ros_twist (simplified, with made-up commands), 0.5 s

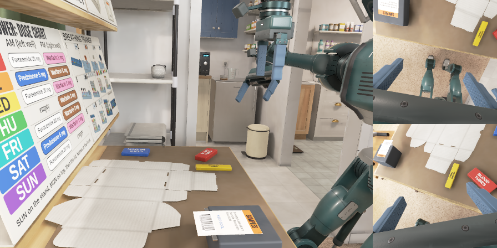R 409 -104 248, 49 49 -72, 54 -82 -19, 110. L 452 162 348, 0 0 -100, 0 -100 0, 110. Base. Camera 675 834 387, -5 -97 -24, -100 4 3

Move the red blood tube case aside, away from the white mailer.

right_twist: {linear: {x: -0.102, y: -0.113, z: -0.087}, angular: {x: -0.39, y: 0.65, z: -0.64}}
right_gripper: {position: 0.110}
left_twist: {linear: {x: 0.000, y: 0.000, z: 0.000}, angular: {x: 0.00, y: 0.00, z: 0.00}}
left_gripper: {position: 0.110}
cmd_vel: {linear: {x: 0.000, y: 0.000}, angular: {z: 0.000}}
